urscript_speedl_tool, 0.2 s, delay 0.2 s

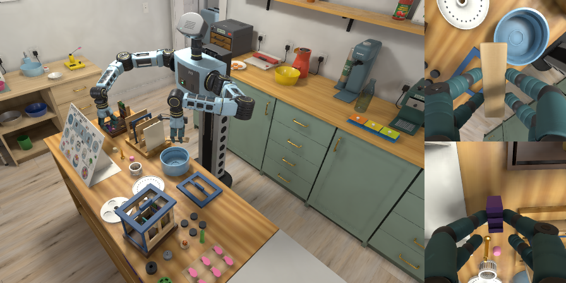R -578 967 1289, 10 99 -9, 70 0 71, 13, tips 18 -15 131, 19 14 132, -19 25 131, -19 -25 131. L -137 823 1028, 0 100 0, 7 0 100, 25, tips 19 19 131, 19 -22 132, -19 -22 131, -19 19 132. Base. Camera 1100, 2 63 77, 100 -4 0

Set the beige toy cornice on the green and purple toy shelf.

speedl(in_tool([0.010, 0.000, 0.001, 0.00, 0.00, 0.00]), a=5) # right
rq_move(255) # right
set_thumb([0.000, 0.000, 0.000]) # right
set_index([0.000, 0.000, 0.000]) # right
set_middle([0.000, 0.000, 0.000]) # right
set_ring([0.000, 0.000, 0.000]) # right
speedl(in_tool([0.008, 0.008, -0.003, 0.00, 0.00, 0.00]), a=5) # left
rq_move(232) # left
set_thumb([0.000, 0.000, 0.000]) # left
set_index([0.000, 0.000, 0.000]) # left
set_middle([0.000, 0.000, 0.000]) # left
set_ring([0.000, 0.000, 0.000]) # left
set_base([0.000, -0.214, 0.00])
